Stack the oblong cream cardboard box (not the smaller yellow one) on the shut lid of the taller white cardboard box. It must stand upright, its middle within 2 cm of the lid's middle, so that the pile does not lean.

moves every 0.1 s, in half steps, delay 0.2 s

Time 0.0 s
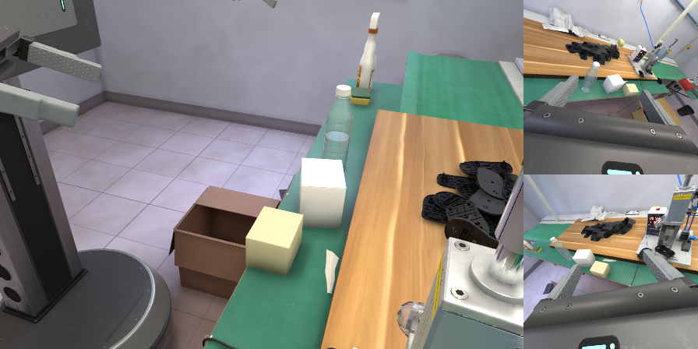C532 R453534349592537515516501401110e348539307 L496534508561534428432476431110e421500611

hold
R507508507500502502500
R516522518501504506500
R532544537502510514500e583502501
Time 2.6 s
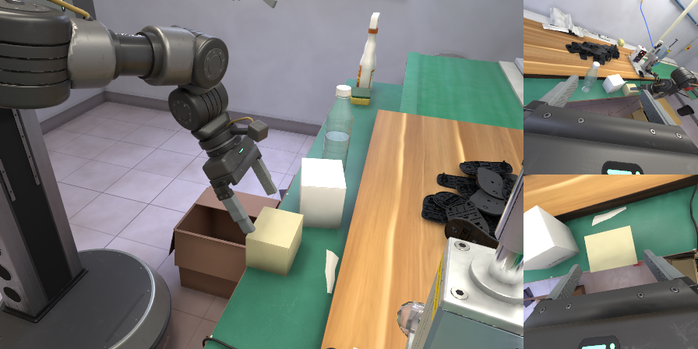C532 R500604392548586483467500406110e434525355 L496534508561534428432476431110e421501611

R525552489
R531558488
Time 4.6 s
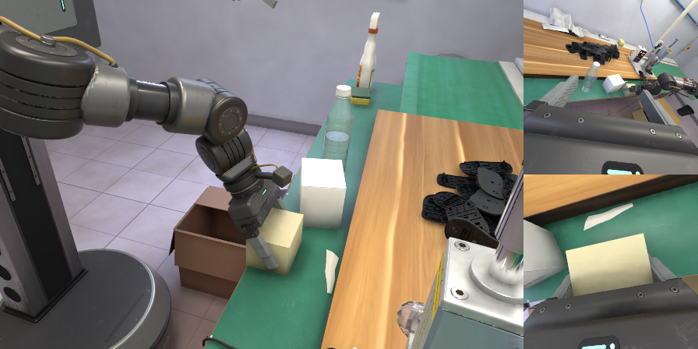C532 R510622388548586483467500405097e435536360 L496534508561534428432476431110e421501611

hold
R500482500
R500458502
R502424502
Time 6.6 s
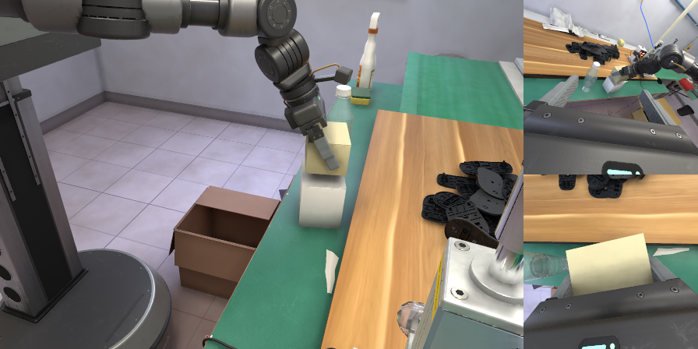C532 R535591423550586496492500400097e446519399 L496534508561534428432476431110e421501611

R500510500
R500520498
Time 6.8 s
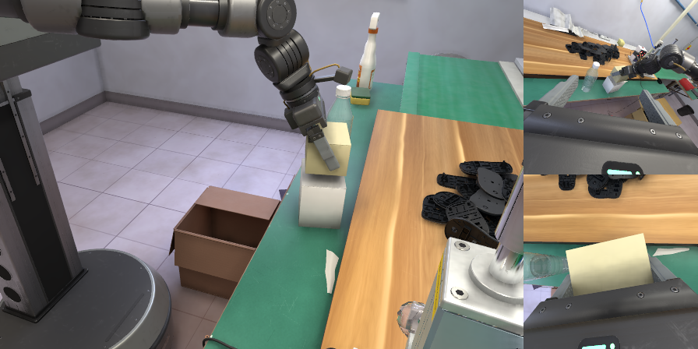C532 R535591422550586496491500400097e446519399 L496534508561534428432476431110e421501611

R500524498500500498500
R500520498
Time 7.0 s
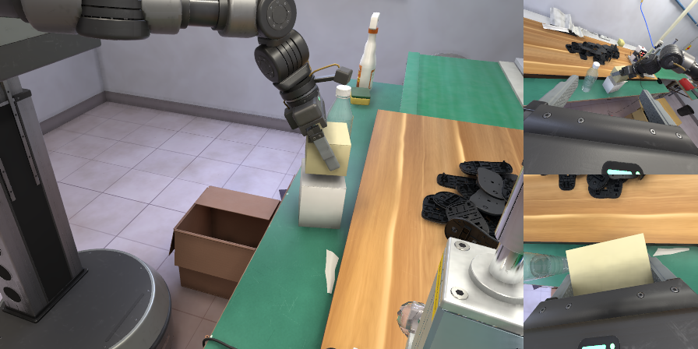C532 R535591422550586496491500400097e446520399 L496534509561534428432476431110e421501611

R498518498
R498514500
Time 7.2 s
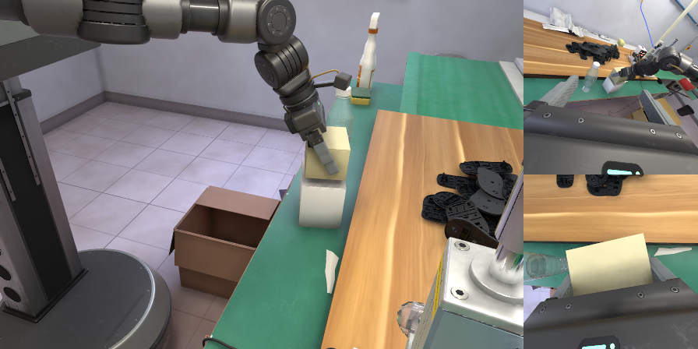C532 R535594422551586496491500400097e446522399 L496534509561534428432476431110e421501611

hold
hold
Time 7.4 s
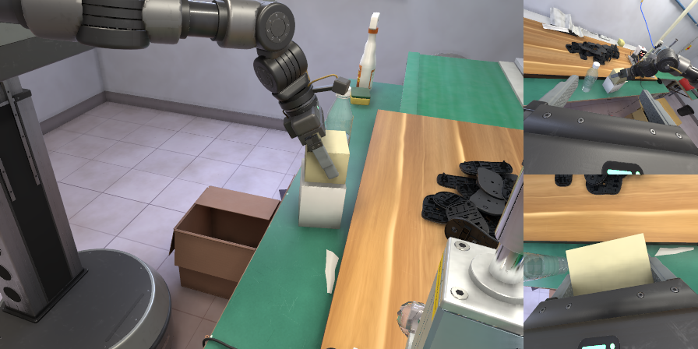C532 R534596422551586496491500400097e446523399 L496534508561534428432476431110e421501611

hold
hold
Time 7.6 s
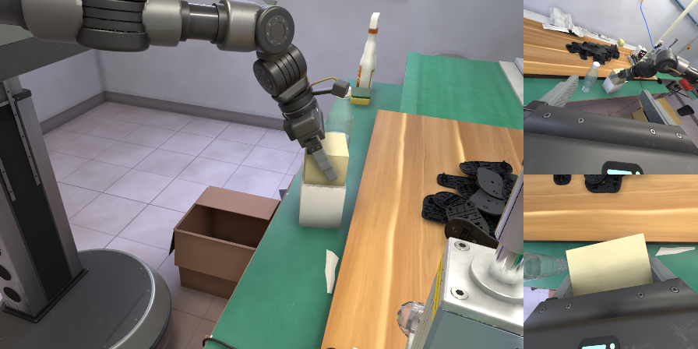C532 R534597422551586496491500400097e446523399 L496534509561534428432476431110e421501611

R500502500500500500513
hold
hold
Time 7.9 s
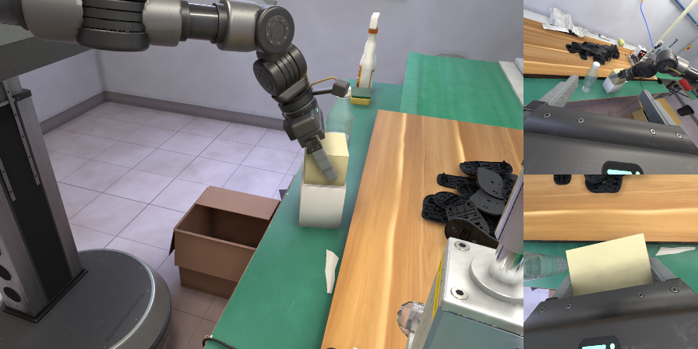C532 R534597422551586496491500400097e446523399 L496534509561534428432476431110e421501611

hold
hold
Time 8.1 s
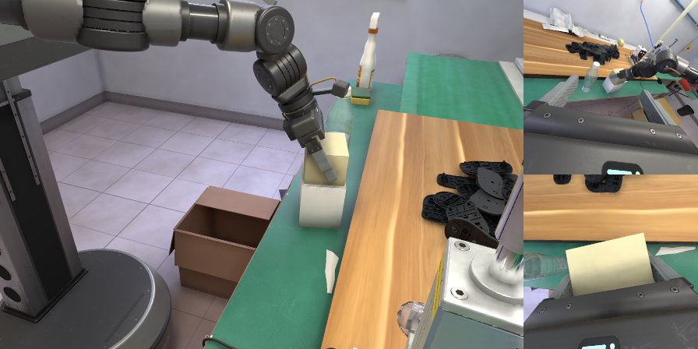C532 R534597422551586496491500400110e446523399 L496534509561534428432476431110e421501611

hold
R494490501
R484472500
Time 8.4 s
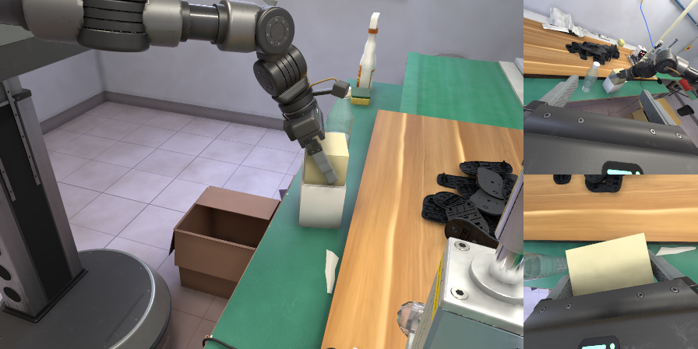C532 R534597422551586496491500400110e446523399 L496534508561534428432476431110e421501611

R470446501500500498500
R456420501499500494500e498444426
